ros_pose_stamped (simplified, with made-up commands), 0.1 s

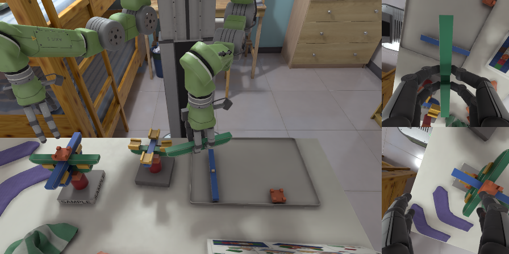R 448 -456 226, 0 0 -100, 92 39 0, 126, tips 18 -74 147, 18 74 147, -18 74 147, -18 -74 147. L 541 -4 185, 3 -2 -100, 97 25 2, 13, tips 19 14 145, 18 -15 145, -18 -14 145, -18 15 145. Base. Camera 1000 -44 688, -73 3 -69, 6 100 -3
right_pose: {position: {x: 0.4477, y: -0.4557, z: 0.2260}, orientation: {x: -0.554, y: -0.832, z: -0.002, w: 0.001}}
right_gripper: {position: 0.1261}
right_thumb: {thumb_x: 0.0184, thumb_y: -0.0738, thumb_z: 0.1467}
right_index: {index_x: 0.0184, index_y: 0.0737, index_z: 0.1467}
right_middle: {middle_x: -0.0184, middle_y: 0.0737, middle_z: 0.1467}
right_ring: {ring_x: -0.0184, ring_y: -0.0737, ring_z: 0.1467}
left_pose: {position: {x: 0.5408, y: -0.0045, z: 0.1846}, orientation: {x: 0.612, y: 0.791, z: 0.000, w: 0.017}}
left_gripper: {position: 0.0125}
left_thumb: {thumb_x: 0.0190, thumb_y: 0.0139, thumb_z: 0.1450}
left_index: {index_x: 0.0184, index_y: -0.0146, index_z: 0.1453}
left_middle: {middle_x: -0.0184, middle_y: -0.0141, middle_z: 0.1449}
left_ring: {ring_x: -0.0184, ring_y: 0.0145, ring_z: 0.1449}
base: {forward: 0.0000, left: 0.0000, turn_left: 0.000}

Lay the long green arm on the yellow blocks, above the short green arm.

right_pose: {position: {x: 0.4478, y: -0.4557, z: 0.2260}, orientation: {x: -0.554, y: -0.832, z: -0.002, w: 0.001}}
right_index: {index_x: 0.0184, index_y: 0.0736, index_z: 0.1467}
right_middle: {middle_x: -0.0184, middle_y: 0.0736, middle_z: 0.1467}
left_pose: {position: {x: 0.5305, y: -0.0418, z: 0.1937}, orientation: {x: 0.674, y: 0.739, z: -0.003, w: 0.008}}
left_gripper: {position: 0.0000}
left_thumb: {thumb_x: 0.0188, thumb_y: -0.0157, thumb_z: 0.1270}
left_index: {index_x: 0.0184, index_y: 0.0263, index_z: 0.1176}
left_middle: {middle_x: -0.0184, middle_y: 0.0270, middle_z: 0.1177}
left_ring: {ring_x: -0.0184, ring_y: -0.0262, ring_z: 0.1171}
